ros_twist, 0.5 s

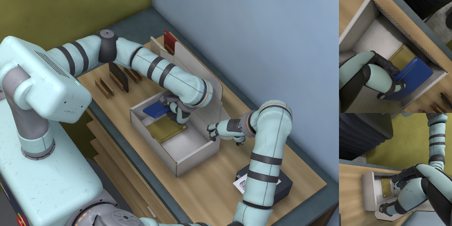R 447 -111 251, 20 19 -96, -62 78 3, 51, tips 13 8 105, 18 72 106, 3 71 105. L 439 134 131, 0 87 -50, 0 50 87, 7, tips 13 -28 104, 18 -48 106, 3 -48 106. Base. Camera -113 -625 1334, 36 49 -79, 81 -58 1

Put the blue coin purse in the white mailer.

right_twist: {linear: {x: 0.000, y: 0.000, z: 0.000}, angular: {x: 0.00, y: 0.00, z: 0.00}}
right_gripper: {position: 0.052}
right_thumb: {thumb_x: 0.000, thumb_y: 0.000, thumb_z: 0.000}
right_index: {index_x: 0.000, index_y: 0.000, index_z: 0.000}
right_middle: {middle_x: 0.000, middle_y: 0.000, middle_z: 0.000}
left_twist: {linear: {x: 0.001, y: -0.001, z: -0.059}, angular: {x: 0.00, y: 0.00, z: 0.00}}
left_gripper: {position: 0.000}
left_thumb: {thumb_x: 0.000, thumb_y: 0.000, thumb_z: 0.000}
left_index: {index_x: 0.000, index_y: 0.000, index_z: 0.000}
left_middle: {middle_x: 0.000, middle_y: 0.000, middle_z: 0.000}
cmd_vel: {linear: {x: 0.000, y: 0.000}, angular: {z: 0.000}}
